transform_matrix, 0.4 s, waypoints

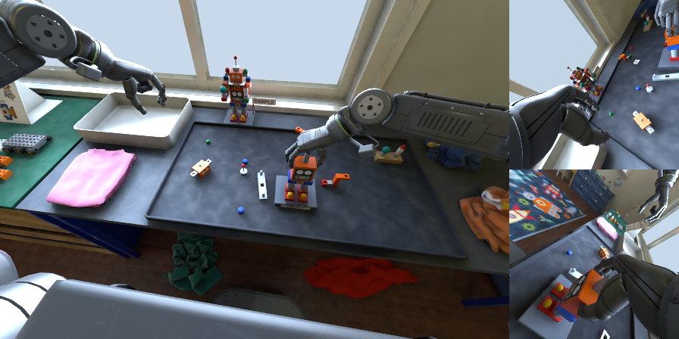R 466 -75 159, 0 1 -100, -3 100 1, 52, tips 12 7 104, 20 71 105, 6 72 104, -9 36 47, -18 35 43. L 498 318 283, 1 -1 -100, -86 50 -1, 36, tips 13 -15 105, 20 -63 106, 5 -64 105, -8 -34 56, -18 -33 50. Base. Camera 125 12 553, 61 8 -79, 14 -99 0
right matrix: -0.999 -0.032 0.003 0.466 -0.032 0.999 0.013 -0.075 -0.004 0.013 -1.000 0.159; gripper: 0.052; thumb: 0.012 0.007 0.104; index: 0.020 0.071 0.105; middle: 0.006 0.072 0.104; ring: -0.009 0.036 0.047; little: -0.018 0.035 0.043
left matrix: -0.505 -0.863 0.006 0.498 -0.863 0.505 -0.008 0.318 0.004 -0.009 -1.000 0.283; gripper: 0.036; thumb: 0.013 -0.015 0.105; index: 0.020 -0.063 0.106; middle: 0.005 -0.064 0.105; ring: -0.008 -0.034 0.056; little: -0.018 -0.033 0.050
base: 0.000 0.000 0.000

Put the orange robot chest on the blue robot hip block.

right matrix: -0.999 -0.033 0.003 0.466 -0.033 0.999 0.014 -0.075 -0.004 0.013 -1.000 0.158; gripper: 0.055; thumb: 0.012 0.004 0.104; index: 0.021 0.073 0.105; middle: 0.005 0.074 0.105
left matrix: -0.684 -0.729 0.002 0.494 -0.729 0.684 -0.009 0.242 0.005 -0.007 -1.000 0.239; little: -0.018 -0.032 0.050
